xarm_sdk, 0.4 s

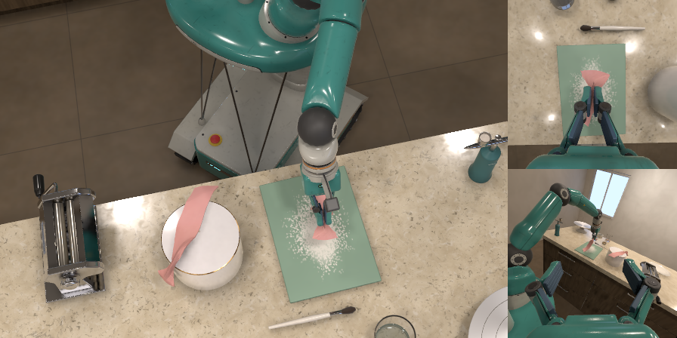R 257 -72 1247, 34 94 -7, 90 -30 33, 96. L 542 526 1042, 29 27 -92, 68 -74 0, 3. Camera 1045 783 2448, -33 -28 -90, -55 83 -5
right.set_servo_cartesian([256.8, -71.6, 1247.0, 101.9, -70.2, 149.1])
right.set_gripper_position(850)
left.set_servo_cartesian([541.6, 525.7, 1042.2, 179.9, -23.3, 42.7])
left.set_gripper_position(29)

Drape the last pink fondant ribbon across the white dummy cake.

right.set_servo_cartesian([256.9, -71.7, 1246.9, 101.9, -70.2, 149.1])
left.set_servo_cartesian([548.3, 468.2, 1119.2, 179.7, -25.1, 32.4])
left.set_gripper_position(55)
